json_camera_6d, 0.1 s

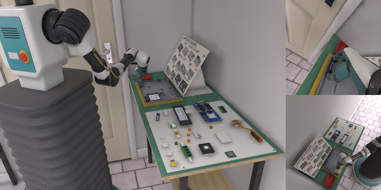R -19 -85 1499, 6 89 46, -17 -44 88, 33, tips 14 14 124, 15 80 125, 6 45 63, -10 43 56, -22 42 51. Base. Camera 642, -7 -89 -46
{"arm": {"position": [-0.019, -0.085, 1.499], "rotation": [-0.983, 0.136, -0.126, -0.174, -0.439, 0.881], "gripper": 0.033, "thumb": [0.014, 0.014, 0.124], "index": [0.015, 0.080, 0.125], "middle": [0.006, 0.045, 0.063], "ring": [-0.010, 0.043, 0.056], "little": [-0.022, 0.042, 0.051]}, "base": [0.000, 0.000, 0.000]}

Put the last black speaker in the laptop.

{"arm": {"position": [-0.018, -0.084, 1.500], "rotation": [-0.983, 0.136, -0.126, -0.174, -0.438, 0.882], "gripper": 0.018, "thumb": [0.015, 0.029, 0.123], "index": [0.016, 0.065, 0.123], "middle": [0.006, 0.045, 0.063], "ring": [-0.010, 0.043, 0.056], "little": [-0.021, 0.041, 0.051]}, "base": [0.000, 0.000, 0.000]}
